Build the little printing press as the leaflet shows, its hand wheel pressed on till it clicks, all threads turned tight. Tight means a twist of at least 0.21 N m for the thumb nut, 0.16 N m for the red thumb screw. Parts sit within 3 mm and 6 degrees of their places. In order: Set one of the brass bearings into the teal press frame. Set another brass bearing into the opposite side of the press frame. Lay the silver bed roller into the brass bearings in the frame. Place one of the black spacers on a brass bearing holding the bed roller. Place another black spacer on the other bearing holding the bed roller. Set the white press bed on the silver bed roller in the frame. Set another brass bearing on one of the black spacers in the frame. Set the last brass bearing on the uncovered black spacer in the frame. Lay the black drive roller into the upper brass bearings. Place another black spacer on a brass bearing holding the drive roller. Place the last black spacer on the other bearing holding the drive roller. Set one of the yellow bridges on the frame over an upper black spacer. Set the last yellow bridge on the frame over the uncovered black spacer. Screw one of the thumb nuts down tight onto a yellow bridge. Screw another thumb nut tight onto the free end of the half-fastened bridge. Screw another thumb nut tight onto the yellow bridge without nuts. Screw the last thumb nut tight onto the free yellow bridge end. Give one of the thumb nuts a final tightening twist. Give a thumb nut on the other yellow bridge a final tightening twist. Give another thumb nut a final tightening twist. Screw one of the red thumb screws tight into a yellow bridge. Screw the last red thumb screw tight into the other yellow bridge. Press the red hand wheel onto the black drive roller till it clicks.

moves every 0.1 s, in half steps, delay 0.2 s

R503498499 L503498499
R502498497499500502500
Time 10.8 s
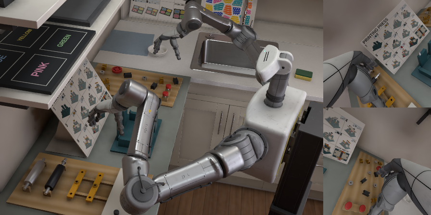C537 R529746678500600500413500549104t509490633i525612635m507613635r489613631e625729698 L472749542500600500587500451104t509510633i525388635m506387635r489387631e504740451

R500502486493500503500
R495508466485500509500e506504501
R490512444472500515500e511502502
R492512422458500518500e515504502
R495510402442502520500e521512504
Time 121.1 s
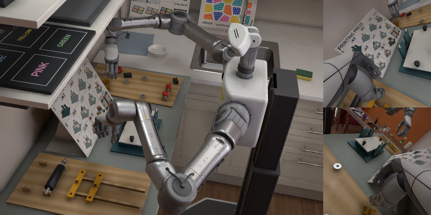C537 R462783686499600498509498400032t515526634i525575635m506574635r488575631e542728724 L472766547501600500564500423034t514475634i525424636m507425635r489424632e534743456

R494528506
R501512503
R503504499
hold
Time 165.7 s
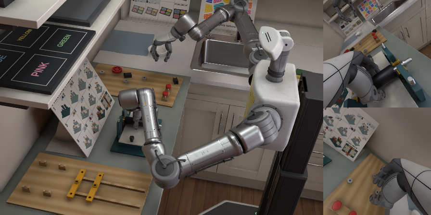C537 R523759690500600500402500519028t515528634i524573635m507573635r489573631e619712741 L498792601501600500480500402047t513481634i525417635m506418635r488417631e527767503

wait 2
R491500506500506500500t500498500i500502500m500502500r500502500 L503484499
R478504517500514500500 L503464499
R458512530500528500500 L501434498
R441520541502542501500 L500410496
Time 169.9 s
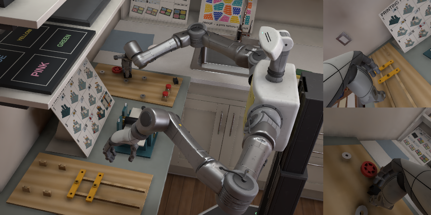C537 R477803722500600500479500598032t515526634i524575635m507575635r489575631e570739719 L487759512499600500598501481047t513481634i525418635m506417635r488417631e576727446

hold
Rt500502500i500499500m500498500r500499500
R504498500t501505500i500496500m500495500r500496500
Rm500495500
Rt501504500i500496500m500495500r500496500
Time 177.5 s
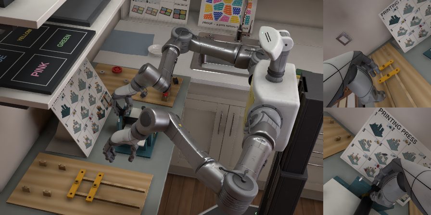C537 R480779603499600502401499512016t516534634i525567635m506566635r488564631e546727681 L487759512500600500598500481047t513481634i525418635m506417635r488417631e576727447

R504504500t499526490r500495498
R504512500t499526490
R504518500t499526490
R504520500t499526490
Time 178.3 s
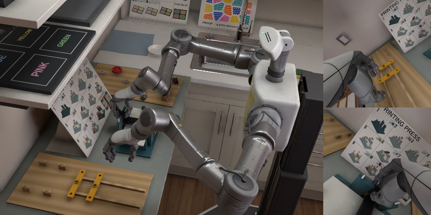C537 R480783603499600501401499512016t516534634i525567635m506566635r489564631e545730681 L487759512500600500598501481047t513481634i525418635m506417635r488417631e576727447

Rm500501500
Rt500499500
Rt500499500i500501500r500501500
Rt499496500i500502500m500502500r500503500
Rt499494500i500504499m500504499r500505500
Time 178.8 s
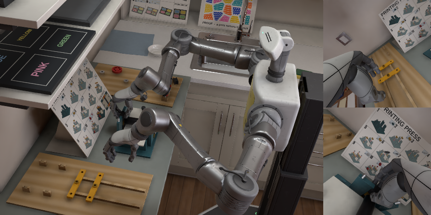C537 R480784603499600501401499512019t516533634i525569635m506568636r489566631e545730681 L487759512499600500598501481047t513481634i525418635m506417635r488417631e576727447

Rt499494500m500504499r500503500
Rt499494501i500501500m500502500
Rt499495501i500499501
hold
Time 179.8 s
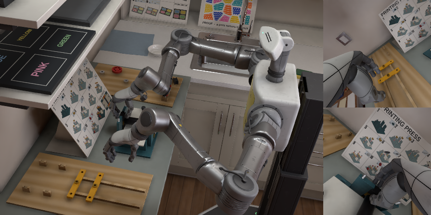C537 R480784603499600501401499512027t515528634i525571635m506572635r489571631e545730681 L487759512499600500598501481047t513481634i525418635m506417635r488417631e576727447

R515416521500498500500t500501500e513448517
R536428556500496500500t500503500
R556456587500494500500r500501500
R565480607498492499500
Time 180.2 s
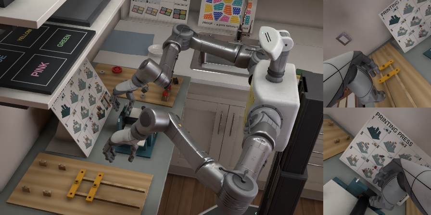C537 R481772605499600501401499511034t514524634i525574635m506575635r489574631e547722683 L487759512500600500598501481047t513481634i525418635m506417635r488417631e576727447

R566496610499492497500
R567504608499492497500e577498603
R568508606501490498500
R568510606501490498500
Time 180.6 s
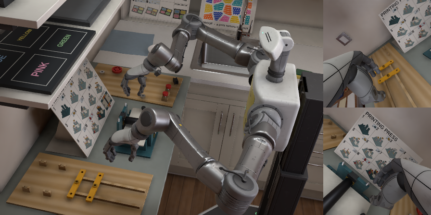C537 R492766622498600501400498507032t515526634i525574635m506575635r489575631e559720705 L487759512499600500598501481047t513481634i525418635m506417635r488417631e576727447

R567512608499490497500
R567514608499488497500
R567516608499488497500e621494571
R567518608499490497500e627490561
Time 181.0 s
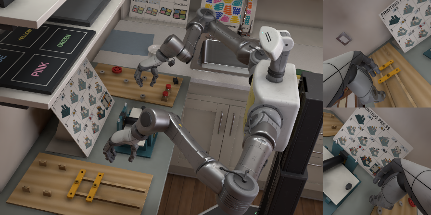C537 R507768648499600501400499499032t515526634i525574635m506575635r489575631e580720726 L487759512499600500598501481047t513481634i525418635m506417635r488417631e576727446

R568518606499490497500e630488549
R568520606499490497500e631482535
R566520605501490498500
R564522604500490500500
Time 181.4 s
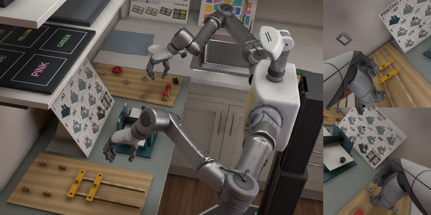C537 R521772671500600500400500490032t515526634i525574635m506575635r489575631e608719740 L487759512499600500598501481047t513481634i525418635m506417635r488417631e576727446

R564524604498492499500
R564530601499492497500
R561536595501494498500
R548542577500496500500
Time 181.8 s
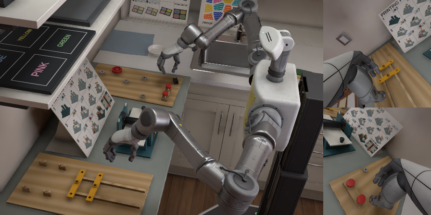C537 R535777693500600500401500483032t515526634i525574635m506575635r489575631e636713743 L487759512499600500598501481047t513481634i525418635m506417635r488417631e576728447

R538546557
R522538533501498498500
R509528513
R503514499
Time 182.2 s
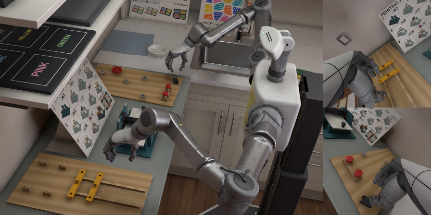C537 R544785709500600500402500479032t515526634i525574635m506575635r489575631e651710741 L487759512499600500598501481047t513481634i525418635m506417635r488417631e575728447

hold
hold
hold
hold
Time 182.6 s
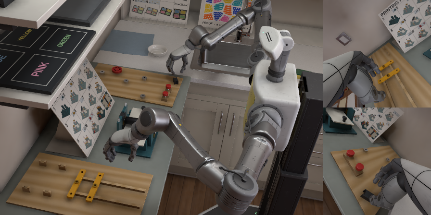C537 R546790712501600500402501479032t515526634i525574635m506575635r489575631e651710741 L487759513500600500598500481047t513481634i525418635m506417635r488417631e575728447

hold
R500500500
R498500499 L503498499
hold
hold
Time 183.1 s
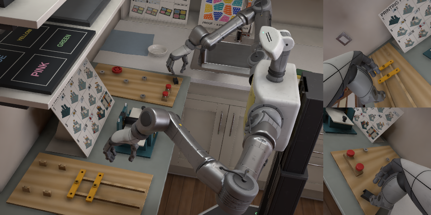C537 R546790712501600501402501479032t515526634i525574635m506575635r489575631e651710741 L487759513499600500598501481047t513481634i525418635m506417635r488417631e575728447

hold
R503508499499500502500
R503520499
R503538499
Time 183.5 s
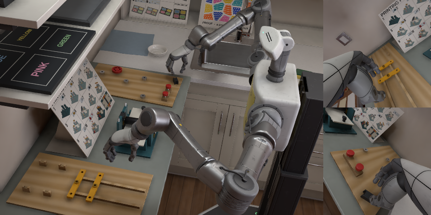C537 R546790711501600500402501479032t515526634i525574635m506575635r489575631e650710741 L487759513499600500598501481047t513481634i525418635m506417635r488417631e575728447

R503548499
R503546499
R503538499
R503526499
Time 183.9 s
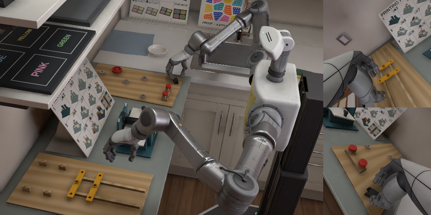C537 R546799711500600500402500479032t515526634i525574635m506575635r489575631e648713742 L487759513499600500598501481047t513481634i525418635m506417635r488417631e575728447

R503514499
hold
hold
hold
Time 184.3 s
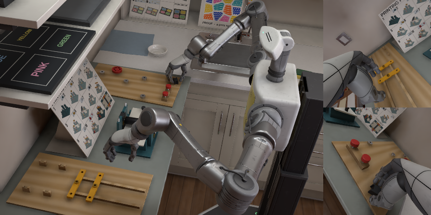C537 R546804711500600500402500479032t515526634i525574635m506575635r489575631e646715743 L487759513499600500598501481047t513481634i525418635m506417635r488417631e575728447

Rt500503500i500498500m500497500r500497500
Rt501505500i500496500m500495500r500495500
Rm500495500r500495500
Rt501504500i500496500m500495500r500495500
Rt501503500i500496500m500495500r500495500
Rt500503500i500496500m500495500r500495500
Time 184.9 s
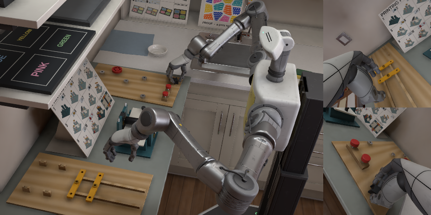C537 R546804711500600500402500479023t515531634i525571635m506570635r489570631e646716743 L487759513499600500598501481047t513481634i525418635m506417635r488417631e575728447

Rt500499500i500496500m500499500r500495500
Rt500504499i500499500m500498499r500496500
Rt502516495i499494498m500496498r500498499
Rt503527491i498489496m500493497r500497499
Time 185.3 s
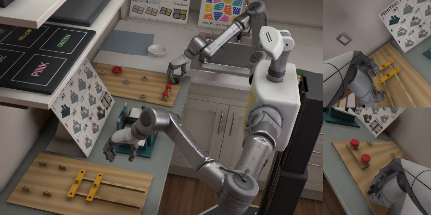C537 R546804711500600500402500479020t515531634i525567635m506566636r489565632e646716743 L487759512499600500598501481047t513481634i525418635m506417635r488417631e575728447

Rt503528490i498486495m500492497r500496499
Rt503527490i498485494m500491496
Rt503527490r500495498
Rt503527490
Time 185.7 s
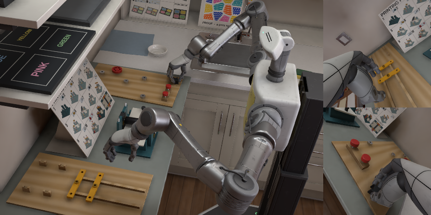C537 R546804711500600500402500479016t516534634i524567635m507566635r489564632e646716743 L487759513499600500598501481047t513481634i525418635m506417635r488417631e575728447

Rt503527490
R501492498t503527489m499492497
R501478498t503527489i499486495r500497499
R500450496499498502500t502527490
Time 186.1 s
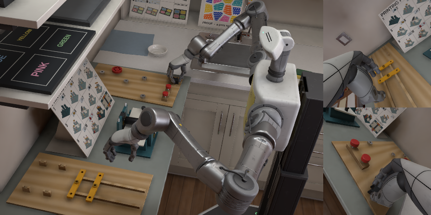C537 R546804711500600500402500479016t516534634i524566635m507565635r489563631e646716743 L487759513499600500598501481047t513481634i525418635m506417635r488417631e575728447

R500422488t502527490
R496412469500488500500t502527490
R486418439501470498500t502527490
R479434416501454498500t502527490r500496498
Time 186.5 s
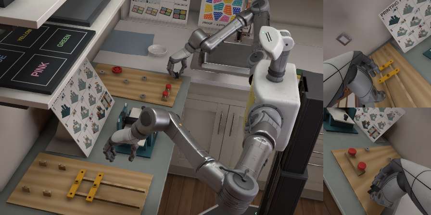C537 R545794711499600500402499478016t516534634i525566635m506565635r489564631e649712741 L487759513499600500598501481047t513481634i525418635m506417635r488417631e575728447

R476452410500444500500t502527490
R476464410500438500500t502527490e423506506
R476470410498434499500t502527490r500497499
R478474411498434499500t502527490
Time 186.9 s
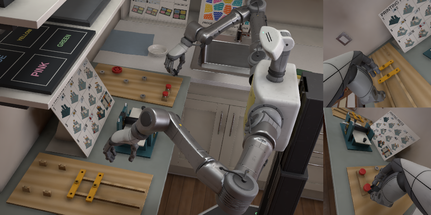C537 R541779693499600500416500445016t516534634i525566635m506565635r489564631e643711742 L487759512500600500598500481047t513481634i525418635m506417635r488417631e575728447

R478478411498434499500t502527490
R479480413500432500500t502527490
R479482413500432500500t502527490
R478484415498432499500t502527490e382516470
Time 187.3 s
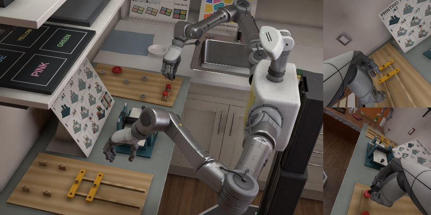C537 R536774674500600500452500412016t516534634i525566635m506565635r489564631e624713742 L487759512499600500598501481047t513481634i525418635m506417635r488417631e575728447

R479484416498432499500t502527490
R479484416500432500500t502527490
R481486417500434500500t502527490
R481488417500434500500t501527490
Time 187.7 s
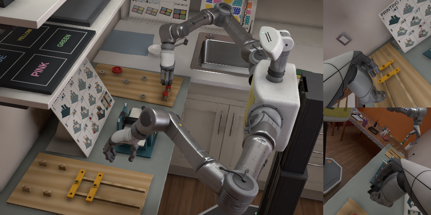C537 R531771656500600500501500400016t516534634i525566635m506565635r489564631e599717736 L487759512499600500598501481047t513481634i525418635m506417635r488417631e576728447

R479488416500434500500t501527490e384514418
R479490416500434500500t501527490e389508406
R479490416500434500500t501527490
R480492415500434500500t501527490
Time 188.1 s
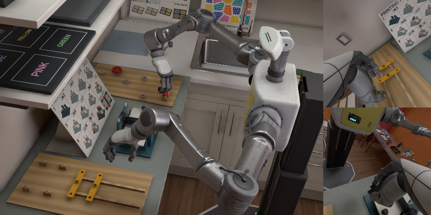C537 R526769638500600500549500413016t516534634i525566635m506565635r489564631e575721722 L487759512499600500598500481047t513481634i525418635m506417635r488417631e576728447

R480494412500436500500t501527490
R478498411500438500500t501527490e425508375
R479504409502440501500t501527490e435504367
R482514416501448503500t501527490e448508375
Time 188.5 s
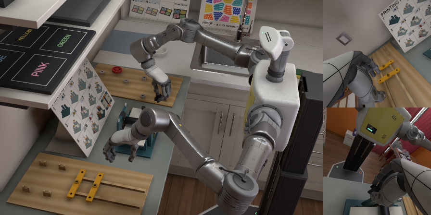C537 R521767619500600499584499446016t516534634i525566635m506565635r489564631e555723699 L487759512500600500598500481047t513481634i525418635m506417635r488417631e576727447

R484526431501462503500t501527490e463516397
R490530456501478503500t501527490
R497526479t501527490r500496499
R500518496499498502500t501527490
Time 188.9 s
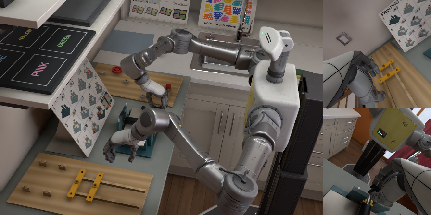C537 R517772602501600500598499479016t516534634i525566635m506565635r489564631e544725674 L487759512500600500598500481047t513481634i525418635m506417635r488417631e576727447

Rt501527490
Rt501527490
Rt501527490
Rt501527490
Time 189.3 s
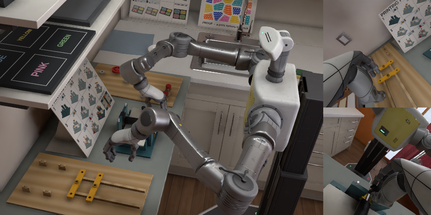C537 R517775600500600500598500481016t516534634i525566635m506565635r489564631e542728670 L487759512499600500598501481047t513481634i525418635m506417635r488417631e576727447

Rt501527490
Rt500527490r500495498
R506498506t500527490
Rt500527490
Rt500527490r500496499
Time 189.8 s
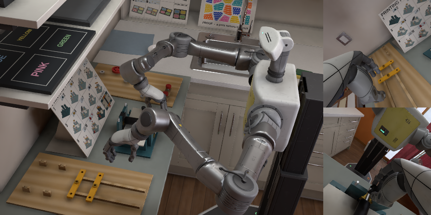C537 R517775600500600500598500481016t516534634i525566635m506565635r489564631e542728670 L487759512500600500598501481047t513481634i525418635m506417635r488417631e576727447

Rt500527490
Rt500527490
Rt500527490r501495498
R502500501500496500500t500527490e497496489
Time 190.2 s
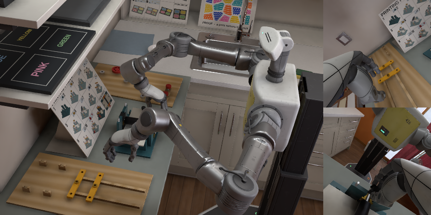C537 R517775600500600500598500480016t516534634i525566635m506565635r488564631e543728671 L487759512499600500598501481047t513481634i525418635m506417635r488417631e576727447

R499504502500490500500t500527490e496490481
R499508502501488498500t500527490r500496498e494490475
R499512502503488499500t500527490e496492476
R499512502502492501500t500527490e498498485
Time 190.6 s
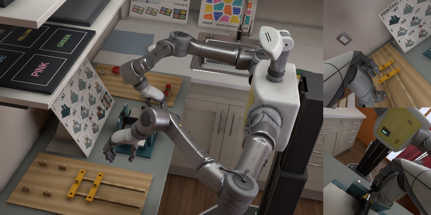C537 R516776601500600500599500485016t516534634i525566635m506565635r489564631e542726669 L487759512499600500598501481047t513481634i525418635m506417635r488417631e576727447

R502512504t500527490
R503508502t500527490
R503506502t500527490r500497499
Rt500527490
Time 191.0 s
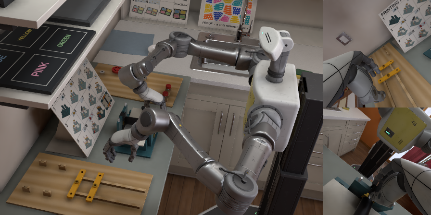C537 R516779601500600501599500490016t516534634i525566635m506565635r489564631e542726667 L487759512500600500598501481047t513481634i525418635m506417635r488417631e576728447

Rt500527490
Rt500527490
Rt500527490
Rt500527490
R503504502t500527490
R503512502t500527490
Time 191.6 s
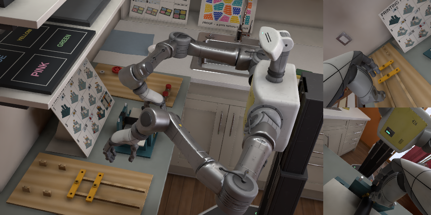C537 R516779600500600501599500490016t516534634i525566635m506565635r489564631e542726667 L487759512500600500598501481047t513481634i525418635m506417635r488417631e576728447

R503518502t500527490
R503518502t499527490
R503514502t499527490
R503508502t499520493i499489497m500494498
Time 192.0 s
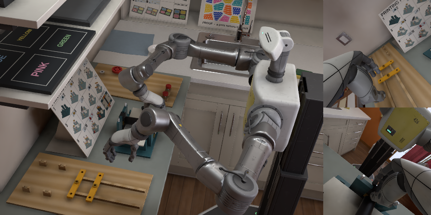C537 R516782601500600501599500490016t516534634i525566635m506565635r489564631e542728667 L487759512500600500598501481047t513481634i525418635m506417635r488417631e576728447

Rt500507498i500496499m500498499r500499500
Rt500499500i500500499m500501500r500501500
Ri500501500
Rt500499500m500501500r500501500
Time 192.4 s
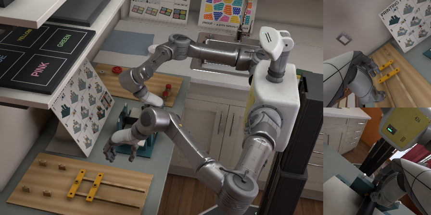C537 R516784601500600501599500490017t516533634i525567635m506566635r489565631e542729667 L487759512499600500598501481047t513481634i525418635m506417635r488417631e576727447

Rt500499500i500501500r500501500
Rt499497500i499502500m500503500r500503500
Rt499495500i499504499m500504499r500504500
R502502501t499494501i500503500m500503500
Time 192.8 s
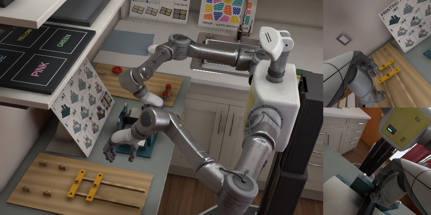C537 R516784601500600501599500490020t516533634i525569635m506568635r489566631e542729667 L487759512500600500598501481047t513481634i525418635m506417635r488417631e576728447

Rt499494501i500501500
Ri500499500
Rt499495500
Rt499495500
hold
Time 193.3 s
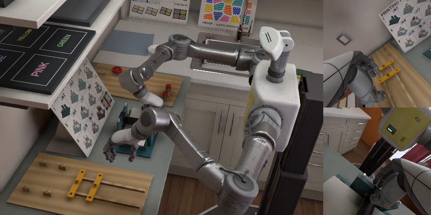C537 R516784600500600501599500490026t515530634i525572635m507571635r489570631e542729667 L487759512499600500598501481047t513481634i525418635m506417635r488417631e576728447

Rt499496501
R502500504 L501498503t500499500i500502500m500502500r500502500
R502488504 L487502506t501495500i500505500m500505500r500505500
R502468504 L467508508m500505500
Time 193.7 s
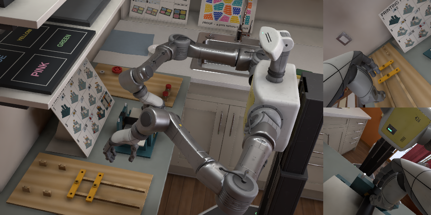C537 R516784600500600501599500490028t515527633i524571635m507571635r489570631e542729667 L487759512499600500598501481047t513480634i525418635m506417635r488417631e576728447

R502436504t500502500m500501500r500503500e503460495 L437522514500502500500t500499500i499500500m501500500r500504500
R503414511500506500500t501504500i500501500e506446501 L412536520t500492498i499505499m500502499
R505414534500524500500m500501500e515448536 L396548522t500500501i500501500m500502500r500501500
R509428560500544500500 L390554525499502502500t500497500i500502500m500501500
